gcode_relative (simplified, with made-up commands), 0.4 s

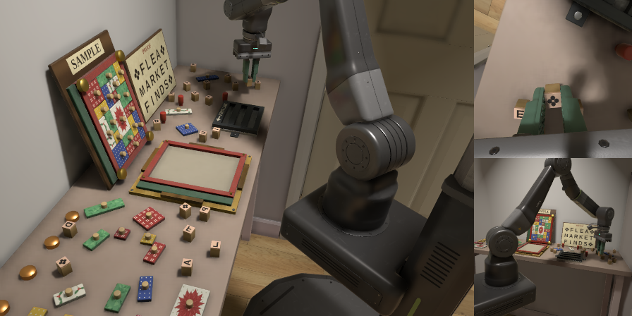R 592 -159 62, 0 0 -100, 39 92 0, 16. Camera -216 677 575, 57 -58 -58, -67 -74 7

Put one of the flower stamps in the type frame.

G91 G1 X-29.3 Y67.3 Z28.5 A-0.1 B-0.2 C-17.2 S0.0
